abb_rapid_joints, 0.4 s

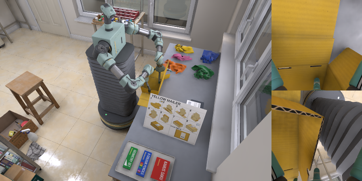R joints 62 22 -92 106 112 -104 -46, 318 -50 780, -32 2 -95, -90 31 31, 142, tips 0 -110 126, 96 55 129, -95 55 129. L joints 63 33 -94 102 83 -97 -39, 466 168 756, 15 11 -98, 79 58 18, 142, tips 0 109 127, 96 -55 129, -96 -55 129. Torso joints 385. Base. Camera 753 -1170 2036, -27 61 -75, 93 37 -3
T_ROB_R: MoveAbsJ [61.5,22.3,-92.2,105.9,112.4,-103.7,-45.6], vmax, fine, tool0;
T_ROB_R: g_MoveTo 142.1;
T_ROB_R: Set_thumb [0.0,-110.1,126.5];
T_ROB_R: Set_index [95.8,55.1,128.7];
T_ROB_R: Set_middle [-95.3,54.7,128.8];
T_ROB_L: MoveAbsJ [63.1,33.0,-93.8,102.1,83.1,-97.2,-39.5], vmax, fine, tool0;
T_ROB_L: g_MoveTo 142.1;
T_ROB_L: Set_thumb [0.0,108.6,127.2];
T_ROB_L: Set_index [95.8,-54.5,128.5];
T_ROB_L: Set_middle [-95.5,-54.9,128.6];
Set_torso [385.4];
Set_base [0.0,0.0,0.0];

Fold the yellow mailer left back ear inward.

T_ROB_R: MoveAbsJ [59.6,21.8,-91.8,101.5,114.2,-103.1,-50.9], vmax, fine, tool0;
T_ROB_R: Set_thumb [0.0,-108.6,127.5];
T_ROB_R: Set_index [94.9,54.4,129.2];
T_ROB_R: Set_middle [-96.4,54.9,128.0];
T_ROB_L: MoveAbsJ [62.3,32.2,-94.9,101.2,81.3,-97.9,-38.5], vmax, fine, tool0;
T_ROB_L: Set_thumb [0.0,109.1,127.5];
T_ROB_L: Set_index [84.6,-51.7,136.9];
T_ROB_L: Set_middle [-83.9,-53.6,136.5];
Set_torso [384.1];
Set_base [0.1,0.1,0.0];
